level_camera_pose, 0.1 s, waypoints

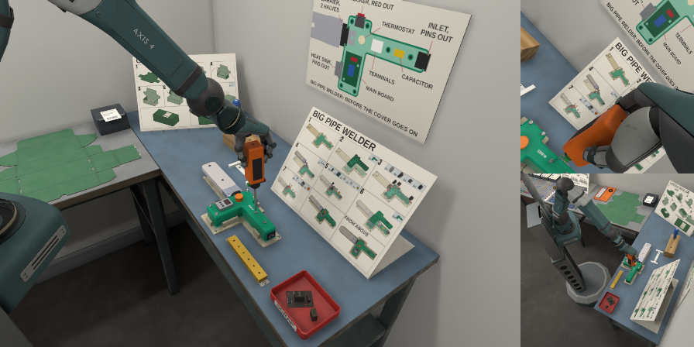R -6 484 695, 8 100 -2, 81 -5 58, 35, tips 19 19 124, 20 70 125, 4 68 125. Base. Camera 1520, 1 61 80, 100 -1 0
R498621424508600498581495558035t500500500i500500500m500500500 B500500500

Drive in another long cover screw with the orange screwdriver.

R498621424508600499581495558020t498536488i500480494m501486494
